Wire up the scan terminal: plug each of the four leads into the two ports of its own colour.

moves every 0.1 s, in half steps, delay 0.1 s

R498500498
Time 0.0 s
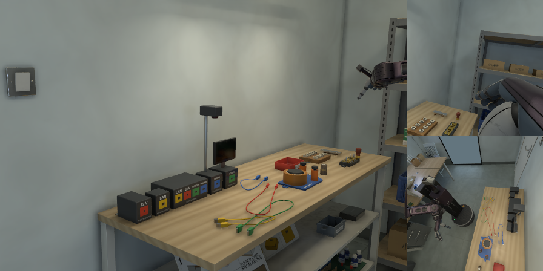C511 R659533644478571567564459565080t513490603i518589604m503590605r489590602l476588586e715509572

Rm500499500
Ri498500500m500484499r500491501l500498501
Ri496500500m500463488r500464495l502480506
Ri496500500m501454468r502447472l505455497
Rm502466464r502459456l506450473
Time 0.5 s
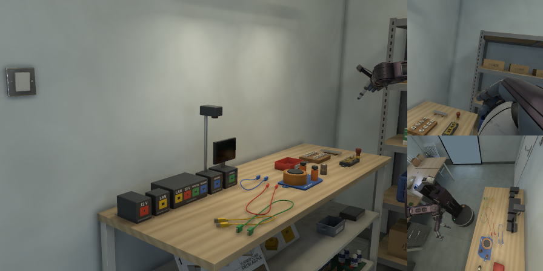C511 R659533644478571567564459565067t513490603i514589604m504551591r490551594l479563591e715509572

Rm501486475r502482464l503470461
Rl502491470
Rm500499495l500500487
Rm500500496r500501496
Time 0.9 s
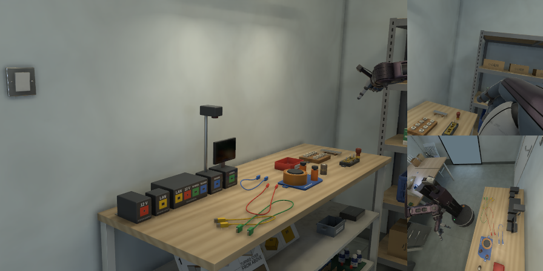C511 R659533644478571567564459565060t513489603i513588604m505537566r492533559l482532552e715509572

Rr500501497 B500500502
Rr500500498 B502499507
Rr500500499 B504498514
B506498522
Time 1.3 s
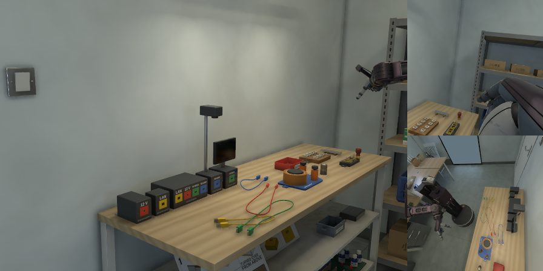C511 R656533644476570567563459566060t513489603i513588604m505537563r492534556l482532551e714509573

B507497530
B509496537
B510495543
B512495549
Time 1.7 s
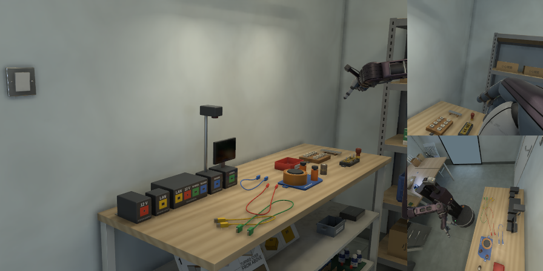C511 R640533646470571564556459572060t513489603i513588604m505537563r492534555l482532551e705509581

B514495556
B515494561
B516493565
R498498498 B517493571
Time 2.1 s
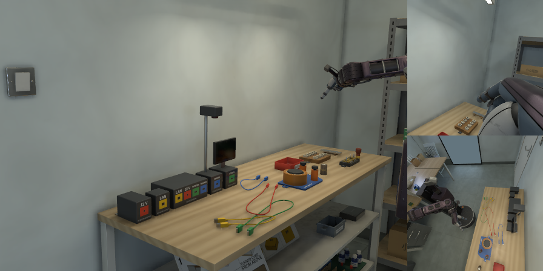C511 R614533645459571558542459581060t513489603i513588604m505537563r492534555l482532551e689509593

B519493576
B520493579
B521492582
B520492583
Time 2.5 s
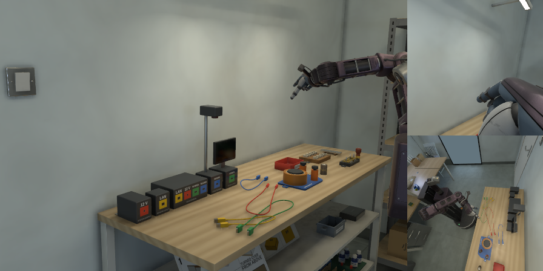C511 R579533637447571547523459588060t513489603i513588604m505537563r492534555l482532551e665509603

B521492586
B521492587
B522492588
B522492588
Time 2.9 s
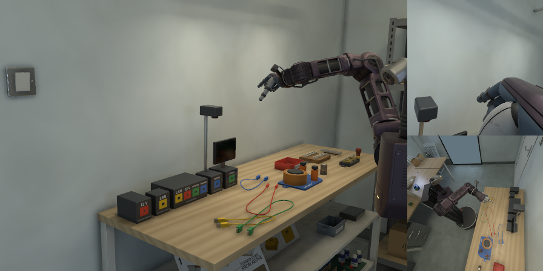C511 R545533619437571532500459591060t513489603i513588604m505537563r492534555l482532551e636509607

B522492588
B521492585
B520492583
B520492580
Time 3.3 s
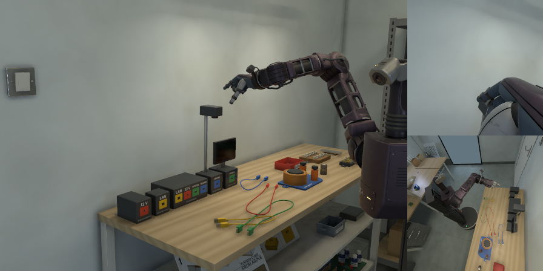C511 R516533593431571515477459588060t513489603i513588604m505537563r492534555l482532551e607509605

B519493576
B518493573
B517493568
B516494563
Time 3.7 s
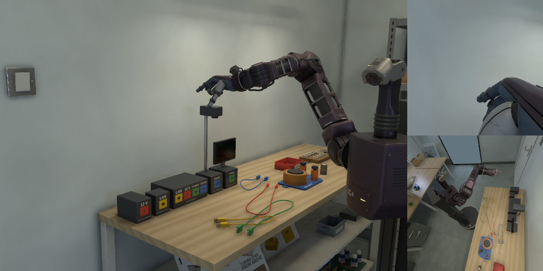C511 R497533566429571500459459581060t513489603i513588604m505537563r492534555l482532551e584509597

B514494558
B512495553
B511495546
B510496540
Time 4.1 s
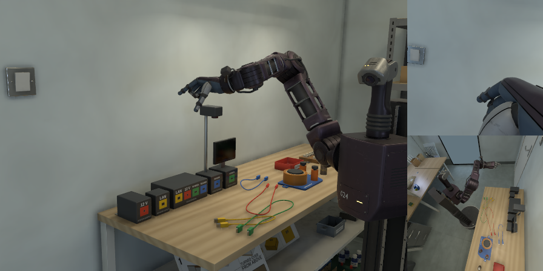C511 R488533545430571489447459574060t513489603i513588604m505537563r492534555l482532551e568509588

B508496533
B506497526
B505498518
B503499511
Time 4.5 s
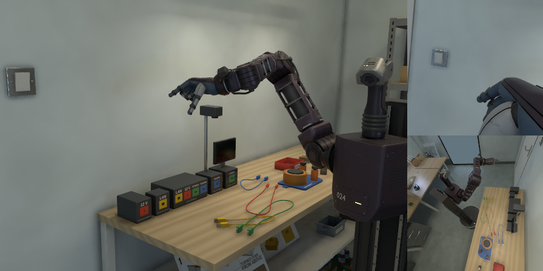C511 R484533533431571484441459569060t513489603i513588604m505537563r492534555l482532551e561509583

hold
hold
hold
hold
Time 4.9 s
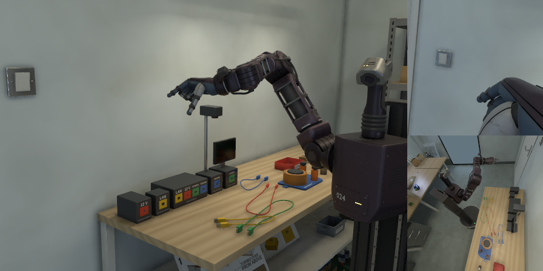C511 R484533532431571483441459569060t513489603i513588604m505537563r492534555l482532551e560509582

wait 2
R500502498
R498514498497498495500
R495536495492498487500
R491562495485496478500e463530519
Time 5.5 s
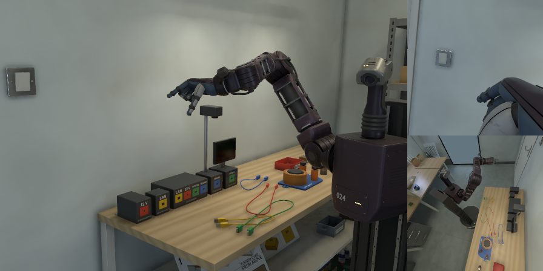C511 R483535532433572482439461569060t513489603i513588604m505537563r492534555l482532551e559510583

R488586496478496471500e449546529
R488606498473496462500e442562536
R494622501468498455500e440574542
R501636504463500448500e441590548
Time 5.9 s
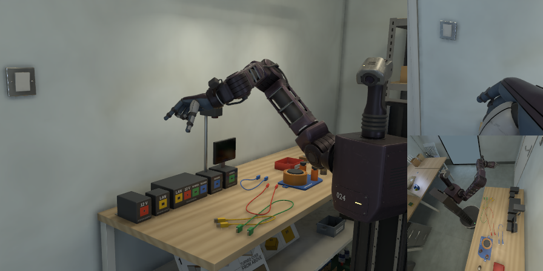C511 R481553531450581469432486572060t513489603i513588604m505537563r492534555l482532551e548521589

R510646512457506444500e446604557
R521650521454510441500e459618565
R532648533452516439500e476626573
R542642544450522438500e497632578
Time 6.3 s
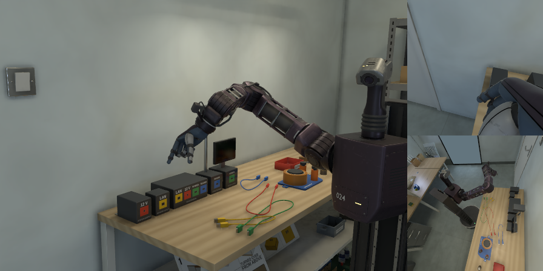C511 R485583533481582445439534572060t513489603i513588604m505537563r492534555l482532551e539544602

R552634558450530438500e521630582
R558624573452538439500e549622586
R565608586455544443500e573606585
R569592599461550448500e596594580
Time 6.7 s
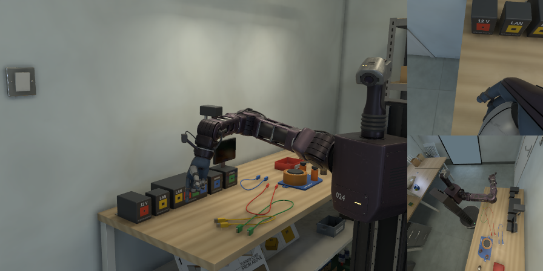C511 R495609545497563422479575562060t513489603i513588604m505537563r492534555l482532551e547568618

R572572607466554453500
R575558615472556458500e624552564
R576542618479556463500e632506555
R576524620486556470500e628478540
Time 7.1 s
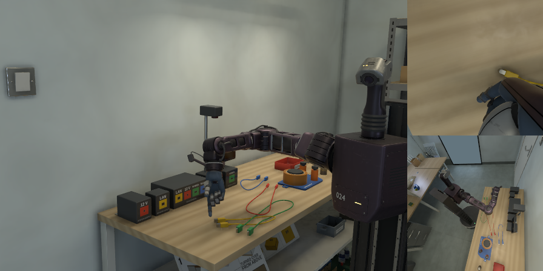C511 R509622567483546413525587541060t513489603i513588604m505537563r492534555l482532551e571579632

R575506613491554475500e623464529
R572494607497550479500
R565484596500544484500
R555478580504538488500e583444497
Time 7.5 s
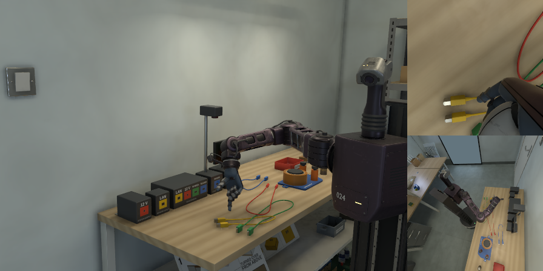C511 R523623590459546421551583522060t513489603i513588604m505537563r492534555l482532551e595573636

R549474567505532491500e568430491
R539474552507526493500e548438489
R529476536505520495500e540462489
R519482525503514496500e525474491
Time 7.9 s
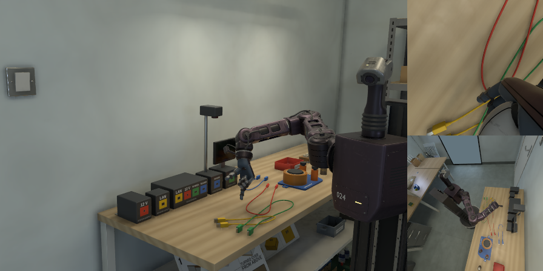C511 R531618604446551433560579513060t513489603i513588604m505537563r492534555l482532551e607561634

R510490512502506498500
hold
hold
hold
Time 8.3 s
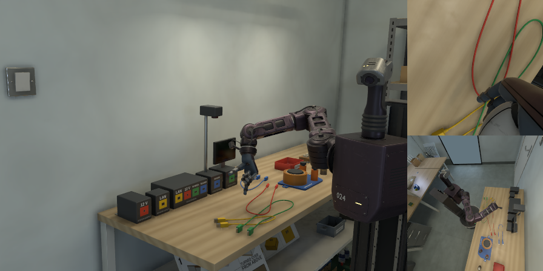C511 R533616607444553436561578511060t513489603i513588604m505537563r492534555l482532551e609559633

hold
hold
R499500496
hold
R499500496
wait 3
R500500498500502498500
R502502500501502496500
R505506507501504492500e490486499
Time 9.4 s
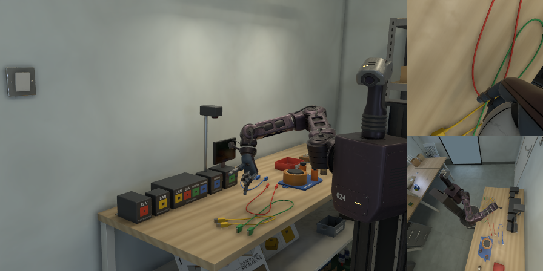C511 R533617606444553436562578511060t513489603i513588604m505537563r492534555l482532551e609559633

R508510513502508486500e482476498
R511514520505510480500e478464495
R515518524505514477500e471462494
R518520531508516473500e467456491
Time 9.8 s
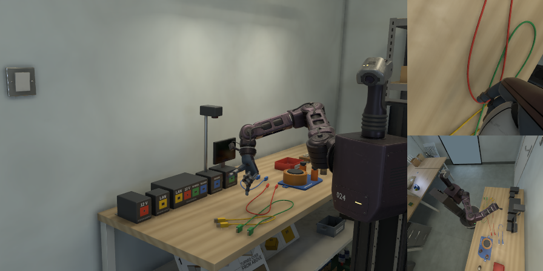C511 R535619610447560440570571509060t513489603i513588604m505537563r492534555l482532551e605553632

R523522536508520469500e461452489
R526522542511522467500e454450485
R530522547513524465500e446446480
R531520553517524464500e436452479
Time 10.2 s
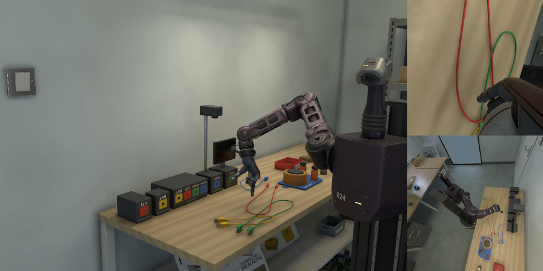C511 R540624618453574452584554502060t513489603i513588604m505537563r492534555l482532551e596543629

R533518555519526462500e431458476
R536516560521528463500e427464474
R538512562525528463500e423470471
R540508564527528465500e421478471
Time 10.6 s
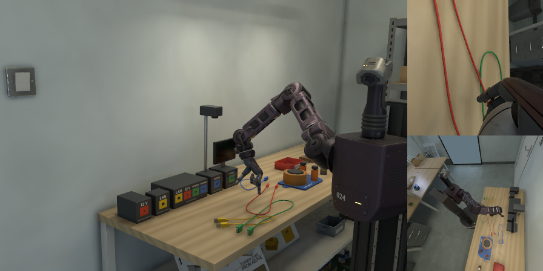C511 R548628631467590470594532491060t513489603i513588604m505537563r492534555l482532551e582535624

R538504564529526468500e421488471
R538500564530526470500e423496471
R536496562530524470500e427506474
R536492560530520472500e431512474
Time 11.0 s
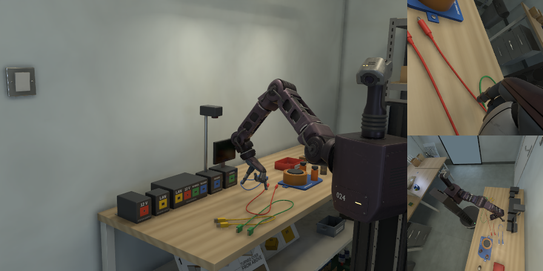C511 R556629645484599493596514478060t513489603i513588604m505537563r492534555l482532551e568533618

R532488557530518476500e437516477
R529486553529514480500e444518480
R524486546527512482500e452522483
R521488539523510483500e460524486
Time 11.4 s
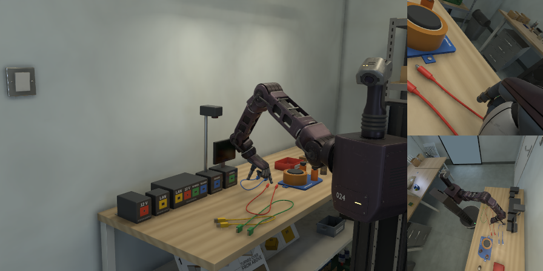C511 R562627657501599514595504468060t513489603i513588604m505537563r492534555l482532551e556536614

R518488533520508487500e467522489
R515488526518506490500e475516492
R510490518513504494500e484514498
R505494511507502495500e492510499
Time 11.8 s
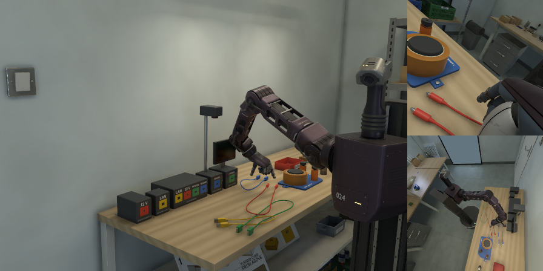C511 R566625664510596526593500463060t513489603i513588604m505537563r492534555l482532551e551539612

Re496508501
hold
hold
hold
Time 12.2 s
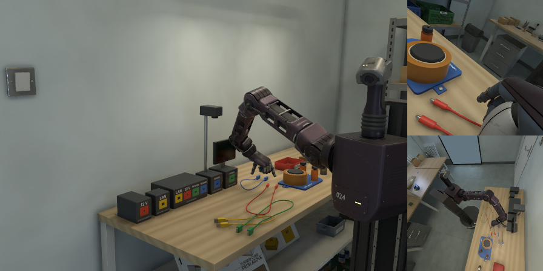C511 R566625665512595528593499463060t513489603i513588604m505537563r492534555l482532551e551540612

hold
hold
R502496498
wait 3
R491536493502498500500t500507501i499493500
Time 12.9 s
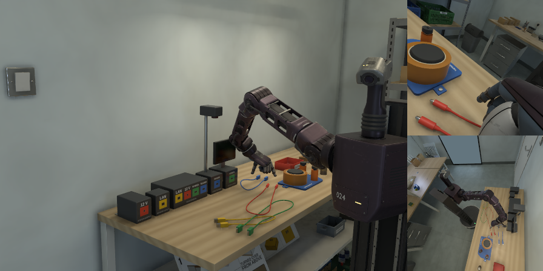C511 R566624666512595528593499463060t513489603i513588604m505537563r492534555l482532551e551540612

R484568486502496500500t500511498i499488494
R488558488t500512494i500487490
R495524495t500512488i500489488
Rt500511489i501490492
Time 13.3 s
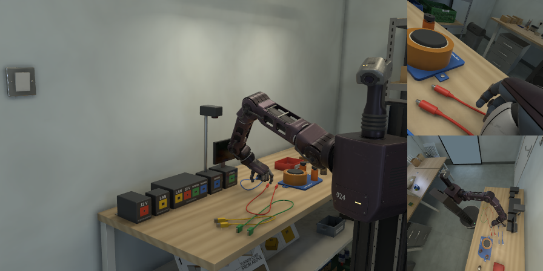C511 R564634664512595529593500464039t513503600i513573597m505537563r492534555l482532551e549545613

Rt501511492i501490496
Rt501510497i501491499
R500498498t501511499i500495500
Rt501509500i501495500
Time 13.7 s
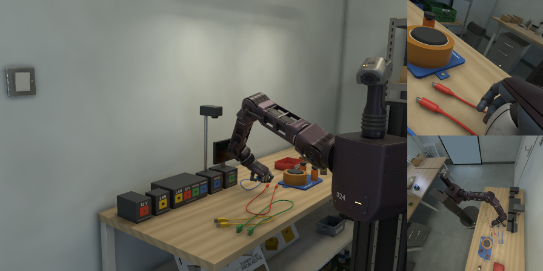C511 R564634664511595529593500464020t514516591i514560591m505537563r492534555l482532551e549545613

Rt500502500i500499500
Rt499497499i500496499m500500498r500500499l501501499
Rt499495500i500499500m501500500r500500499
Rt500502500i500498500r500500501
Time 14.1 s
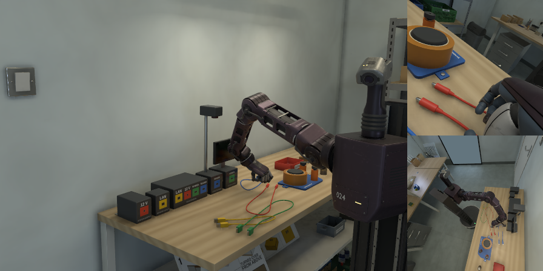C511 R564634664511595529593500464014t514520590i514557591m505537562r492534555l482533550e549545613

Rm500500501r500500501
Rt501504500
R504500503t501502499i501496499m500500499r500500499
R515504522500498502500t500501500i500499500m500500499r500500499
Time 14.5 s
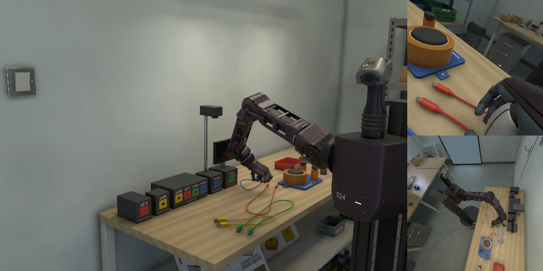C511 R564634664511595529593500464011t514522591i514556591m505537563r492534556l483533550e549545613

R526510542t500503499i500496499
R533514553500496500500t500501500i500501500m500500501r500500501
R533514553500496500500m500500501
R526520542t500499501i500502501
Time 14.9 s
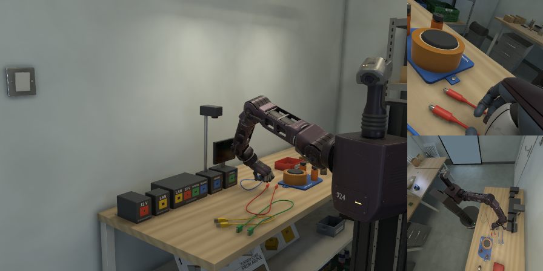C511 R569636673510595529594500466008t514525590i515554591m505537562r492534555l483533550e553551619

R520528529502498500500
R510534514
R503532505
R500518498
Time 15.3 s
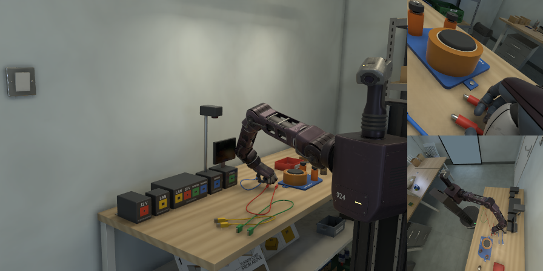C511 R572642678510595529594500467009t514524591i515555592m505537563r492534556l483533550e554558622

R500506498
hold
hold
Rt500505500i500495500
hold
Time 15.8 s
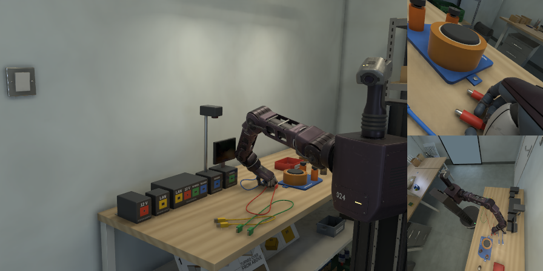C511 R573644678510595529594500467009t514524591i515555592m505537563r492534556l483533550e555559622

Ri500495500
Ri501495500
Ri500497500
Rt500499498i500497498r500500499
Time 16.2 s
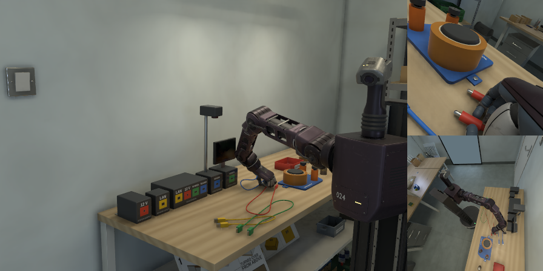C511 R573644678510595529594500467002t514528591i515549592m505537563r492534556l483533550e555559622

Rt501504497i501494496m500500497r500500498l500500498
Rt501509495i502491494r500500497
R501492496m500500497l500500498
R501470496t501511495i502490495m500500497r500500498l500500498
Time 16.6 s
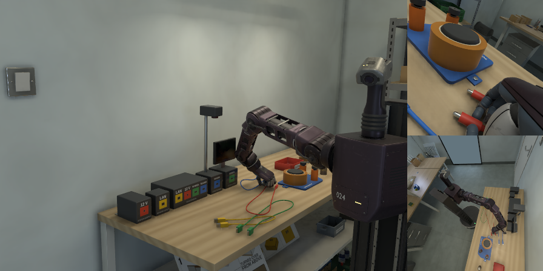C511 R572644678510595529594500467001t515528590i516548591m505537560r492534553l482533548e554558622

R499442496498498502500r500500498
R495408491492496501500m500500497r500500498l500500498
R489390478488494502500r500500498
R471404445485492504500
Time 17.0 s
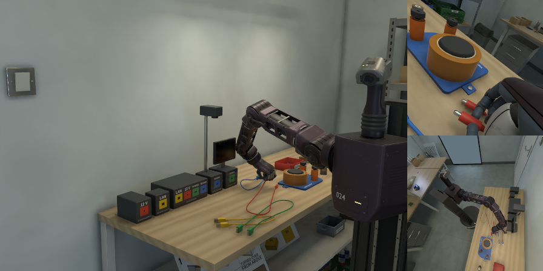C511 R572631677508596526595500469001t515529590i516547592m505537556r492533551l482533546e554546618

R451432414485490506500t501510495m500500498r500500498l500501498
R438464394483488506500
R435486390483486508500e483450445
R435498388484486510500m500501498r500501499l500501499
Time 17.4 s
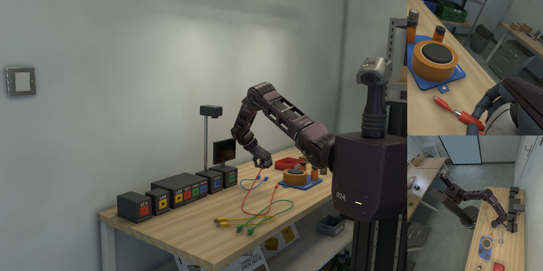C511 R562619660503599517597501476001t515529590i516547592m505537554r492533549l482534544e552532607

R435500386484484512500
R435500386486482514500
R435500386486480514500
R433500386486480516500r500501499
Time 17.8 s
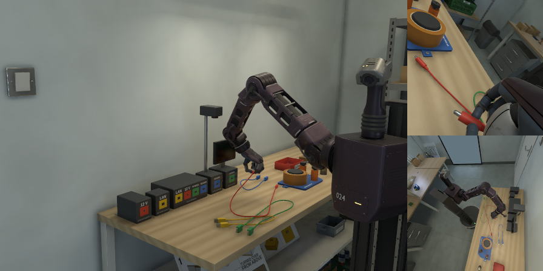C511 R549619638493600507599507487001t515529590i516547592m505538553r492534548l482535543e551523596

R433502388485480520500e525472491
R430502391487480522500e542480520
R424502396488478525500e545496541
R415500401490478527500e534514549
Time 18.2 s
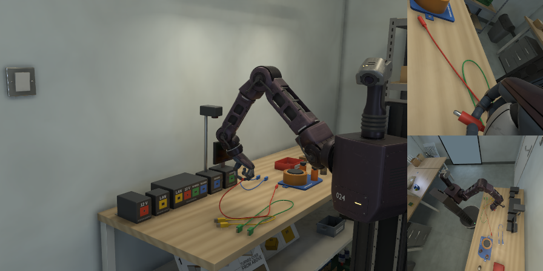C511 R535619616481598497598519500001t515529590i516547592m505538553r492535547l482535543e557519597

R408500406490478529500e521530555
R401500415490478531500e498536542
R398502421492478531500e477532517
R393502425491478533500e464526497
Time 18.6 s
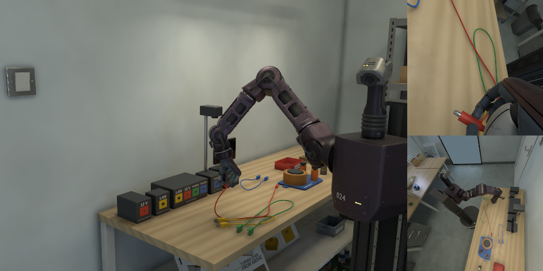C511 R517619598464592486592538513001t515529590i516547592m505538553r492535547l482535543e557524604

R393504425493478537500
R393504428492480539500
R393504428492480539500
R393504428492480541500
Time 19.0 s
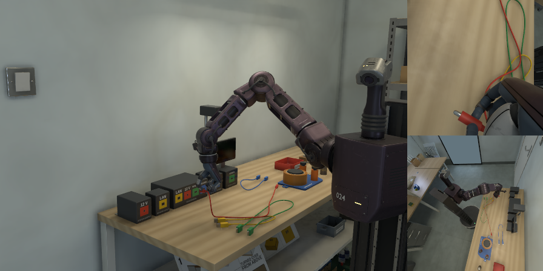C511 R495619583446580476577559523001t515529590i516547592m505538553r492535547l482535543e549528600

R393504428492480543500
R395508429492482545500
R397516429493482548500
R403536432493484548500
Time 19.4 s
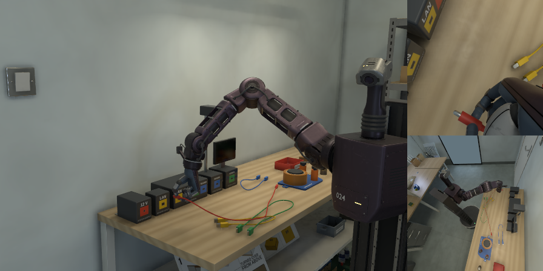C511 R473620568429561463553580529001t515529590i516547592m505538553r492535547l482535543e539533593

R414552434494484546500
R437558447493488535500
R463550462495492523500
R484532484
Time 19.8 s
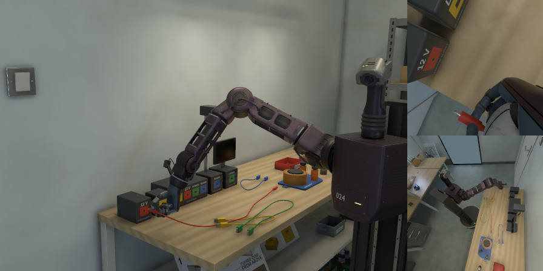C511 R458628555420539454528592529001t515529590i516547592m505538553r492535547l482535543e529541580

hold
R502500502500500502500
hold
hold
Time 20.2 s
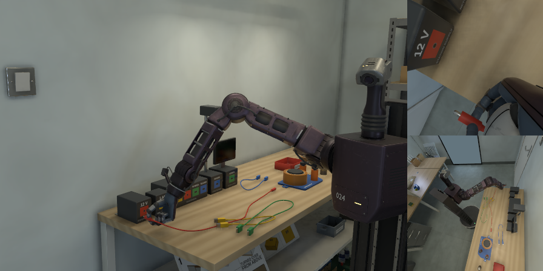C511 R456631554419536453524593528001t515529590i516547592m505538553r492535547l482535543e528542578

R502500498
hold
R503498505
R507498521
